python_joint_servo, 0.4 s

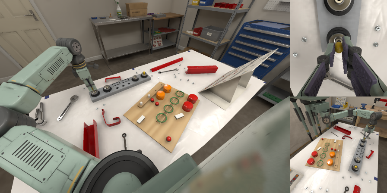R joints -47 101 82 84 80 100 48, 791 38 89, 0 0 -100, -100 -5 0, 13. Torso joints 577. Base. Head -29 48. Camera 225 -38 505, 59 -32 -74, -48 -88 0
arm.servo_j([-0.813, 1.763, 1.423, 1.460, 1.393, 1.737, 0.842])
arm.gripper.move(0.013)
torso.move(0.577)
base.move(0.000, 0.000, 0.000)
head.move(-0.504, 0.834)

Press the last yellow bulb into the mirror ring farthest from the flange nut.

arm.servo_j([-0.815, 1.750, 1.434, 1.467, 1.403, 1.724, 0.841])
arm.gripper.move(0.000)
head.move(-0.502, 0.833)
